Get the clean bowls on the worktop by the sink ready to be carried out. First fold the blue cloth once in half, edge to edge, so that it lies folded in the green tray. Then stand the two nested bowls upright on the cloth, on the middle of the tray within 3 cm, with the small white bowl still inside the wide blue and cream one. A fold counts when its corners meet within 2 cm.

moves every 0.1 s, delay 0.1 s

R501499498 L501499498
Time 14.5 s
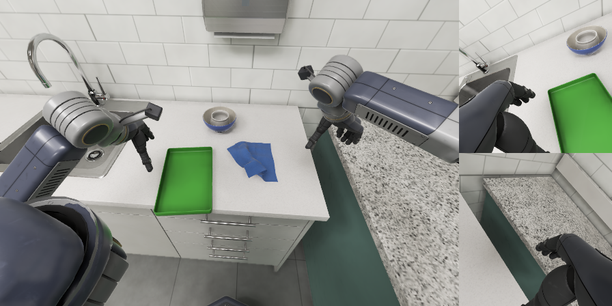C546 R566590353492600505592505539096t515488623i521606624m504606625r487607622l472604602e598539281 L442592344513599506527502404096t515512623i521394624m504394625r487393622l472396602e387585279

Lm500502500
Li498500500m500519499r500511501l500502501
R500500499 L500499499i496500500m500544485r500542494l502524507
Li495500500m502556462r502564467l506554496
Lm502542456r503552448l507562468
Li498500500m502519468r502525456l504539454
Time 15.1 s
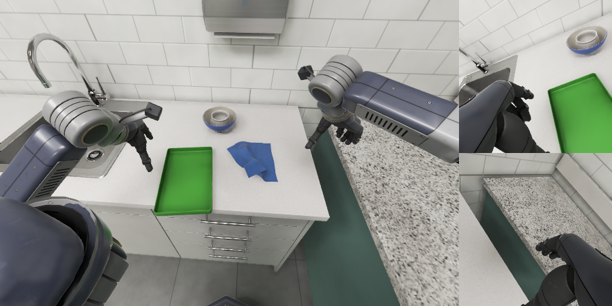C546 R566590354493600505592505539096t515488623i521606624m504606625r487607622l472604602e597539281 L442592344513599506527502404081t515512623i517394624m504438610r488436614l474422609e387585279

Ll502512462
Lm500501493
Rt500501500i500499500m500499500r500499500 Lt500499500i500501500m500500495r500499495l501499494
R499501498501497499500t500509501i500491501m500491500r500491500l500493504 L506501499502502500500t500491501i499509501l500500498
R497504499503494498500t500511501i500487501m500488500r500488500l500491505 L514504501503505500500t500487501i500511501l500500499
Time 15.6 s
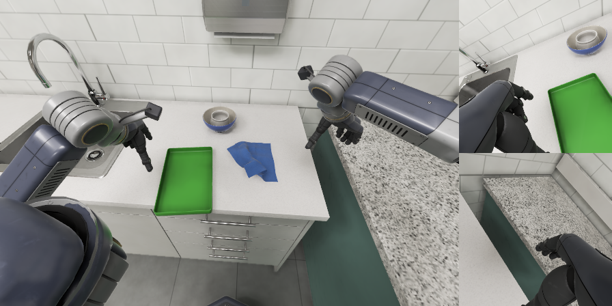C546 R566590354493600506592505540096t515489623i521604625m504606625r487606622l472604602e597539281 L443592344513599506527503404070t515511623i516396624m506457575r490460568l479461560e387585279

R494508499505490497500t500515501i500486501m500488500r500488500l501491504 L522508503505509500500t500485501i500515501
R492511499506486496500t500513500i500488500m500488500r500488500l501490504 L528510504507511500500t500487500i500514500
R491512500506485496500t500513500i500489500m500488500r500488500l500492503 L531511504508512499500t500487500i500513500
R490512499506485496500t500513500i500489500m500488500r500488500l500486502e507503495 L531511505508513499500t500486500i500512500e508515500
R490512499507484496500t500513500i500488500m500488500r500488500l500487500 L531511505508513499500t500487500i500512500e508513500
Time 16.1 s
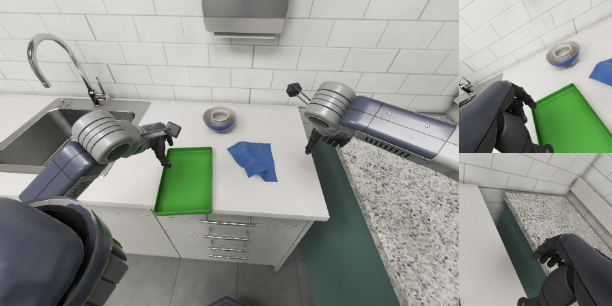C546 R562596354497599514580494559061t515509624i521584626m504586625r488586622l472589609e600542279 L456597347516598515508513401038t515490624i515418625m506456574r490460567l479461560e391591281

R491511499507484495500t500511500i500488500m500488500r500488500l500490499 L531511504508513499500t500490500i500511500e509514500
R490512499507484495500t500508500i500494500m500489500r500493500l500492499 L531512504508513499500t500492500i500505500e510514499
R490512500507485496500t500502500i500495500m500495500r500495500l500495500 L531512505508512499500t500499500i500503500
R491512500506485496500t500502500m500497500r500497500 L531511505508512499500t500498500
R491512500506484496500t500502499i500496499 L531511505508513500500t500497499i500506499r500500499
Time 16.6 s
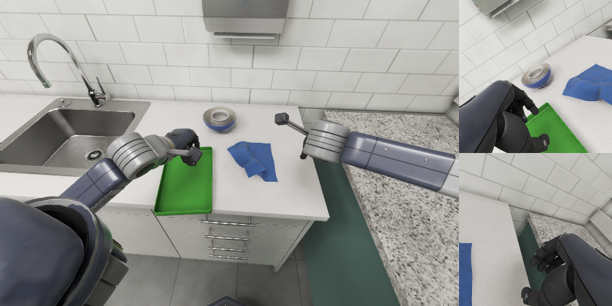C546 R556603355500597526558479579034t515522624i521571626m504571625r488573622l472573609e604544277 L473604351521595524484528405020t515478624i515429625m506457574r490460567l479461560e395599281

R491512499507484496500t501511498i500493499m500496499 L530512505508513500500t501487497i501514497m500500497r500500497l500500498
R491512499507485496500t500501500i500501500m500499500e507507494 L530512506508512499500t500495499i500504499m501500500r500500499l500500499
R491512499507485496500e505506495 L531511505508513499500t499502501i499496501m500500501l501500500
R490512500507484495500i500504500 L530512505508513499500t499507502r500500501
R490512500507484495500i500501500m500501500 L530512506508512499500l500500501e505504507
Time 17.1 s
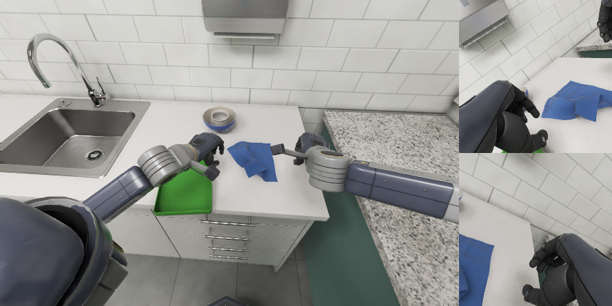C546 R551609356498593538530465589029t515525624i521570625m504569625r488571622l472573609e608548274 L491610355528590532462541417013t515473624i515433625m506457574r490460565l479461559e400604282

R491512500506485496500 L530511506508512499500
R491512500506485496500 L531512505508513499500
R492512500507484496500 L530512505508513499500
R492512500507484496500e506515492 L529512506508513499500e504501508
R492512500507485496500e504515493 L527513506508512499500e506494518
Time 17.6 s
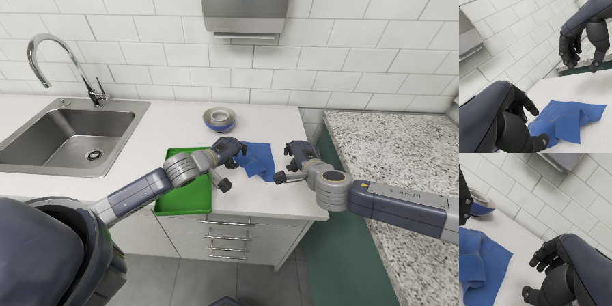C546 R545617357493588548499452588031t515524624i521570625m504570625r488571622l472573609e611556270 L508617359538585537445553436018t515477625i515431625m506457574r490460566l478461560e404605288

R491513502506486497500e503520494 L522514506506509499500e506496518
R489516503505487498500 L516515506
R488517505504489500500 L512515506
R488518506503490501500 L510516506
R489516506503491501500 L508515505
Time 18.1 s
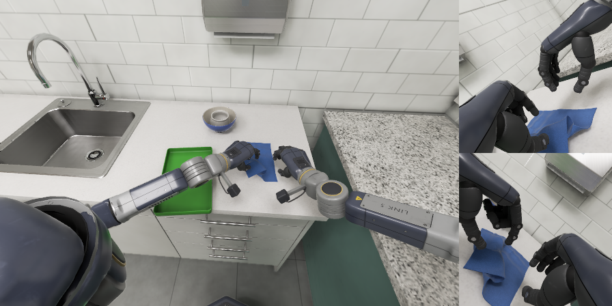C546 R539625359484583553476445580031t515524624i521570625m504570625r488571622l472573609e612568267 L518626363543582538439557445018t515477625i515431625m506457574r490460566l478461560e409606294

R492512505502493501500 L506511504
R495507502501496500500 L503506502
R498502500501499500500
hold
hold
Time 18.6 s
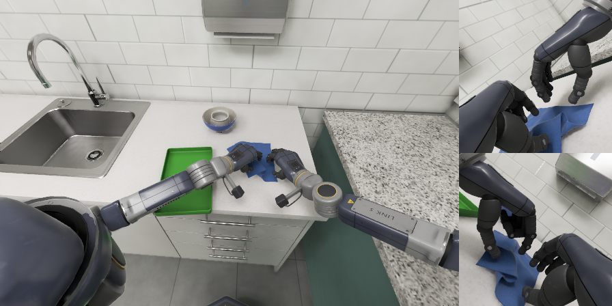C546 R536630362479582553470443576031t515524624i521570625m504570625r488571622l472573609e610578265 L520630365543582538439557445018t515477625i515431625m506457574r490460566l478461560e413609294

R500499499
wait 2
R500499498
hold
L500499498
hold
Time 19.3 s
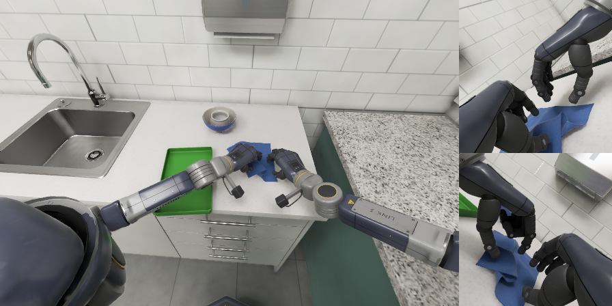C546 R536630361479582554470442576031t515524624i521570625m504570625r488571622l472573609e610578265 L520630365543582538439557445018t515477625i515431625m506457574r490460566l478461560e413609295

L500499499
R499499499
R498501500 L499501500500501500500
R498503500 L498504500
R499505500 L498505500
R499505500 L500505499
